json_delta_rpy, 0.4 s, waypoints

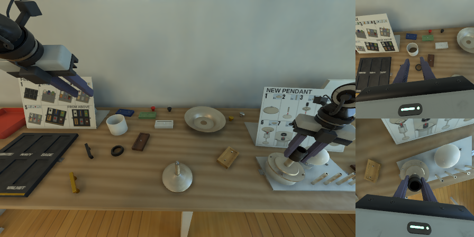R 443 -443 123, 0 0 -100, -46 -89 0, 39. L 534 312 341, 57 5 -82, 9 -100 0, 37. Base. Head 0 39. Camera 156 0 537, 78 0 -63, 0 -100 0

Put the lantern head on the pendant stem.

{"right": {"position": {"x": 1.5, "y": 8.6, "z": 72.6}, "rotation": {"roll": 0.0, "pitch": 0.1, "yaw": 3.6}, "grip": 0.23}, "base": {"forward": -0.2, "left": 0.1, "turn_left": 0.0}}
